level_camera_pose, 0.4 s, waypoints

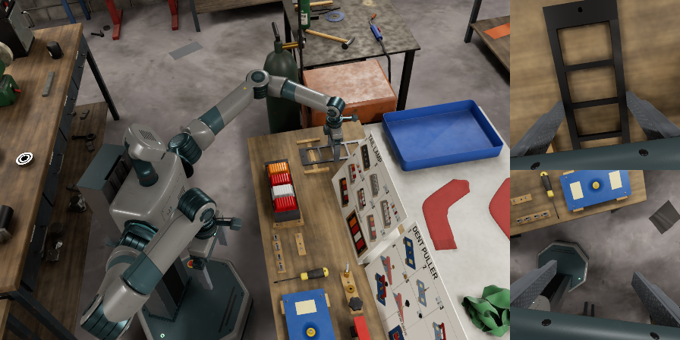R -226 1094 641, 0 100 0, -27 0 -96, 128. L 194 1526 1438, 0 100 0, 12 0 -99, 103. Base. Camera 1541, -8 75 66, 99 11 0
R443774410500600500473500404128 L549882610500600500512500401103 B500500500

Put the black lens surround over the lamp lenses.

R444774410500600500473500404128 L549868610500600500512500401093
